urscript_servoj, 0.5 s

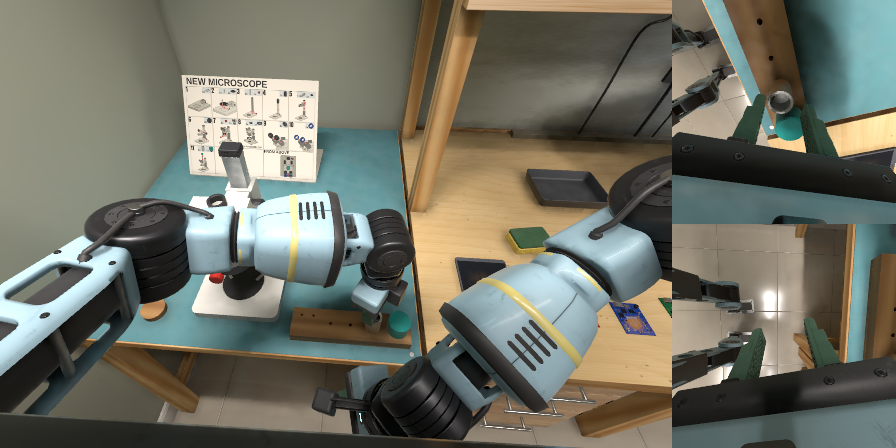R joints 103 15 -131 131 -146 47 -143, 242 0 87, 8 41 -91, 97 19 17, 46. L joints 88 3 -97 80 74 -79 140, 431 -56 93, 1 -1 -100, 86 -50 1, 42. Torso joints 485. Base. Head 3 47. Camera 135 4 648, 68 3 -73, 5 -100 0
servoj([1.7983, 0.2592, -2.2833, 2.2916, -2.5524, 0.8165, -2.4981]) # right
rq_move(148) # right
servoj([1.5330, 0.0450, -1.6940, 1.3979, 1.2850, -1.3770, 2.4400]) # left
rq_move(158) # left
set_torso([0.485])
set_base([0.000, 0.000, 0.0000])
set_head([0.0511, 0.8202])

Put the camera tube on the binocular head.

servoj([1.7944, 0.2584, -2.2846, 2.2885, -2.5534, 0.8147, -2.4982]) # right
servoj([1.4836, 0.0316, -1.7399, 1.3528, 1.2517, -1.3167, 2.4326]) # left
set_base([0.000, 0.000, -0.0004])
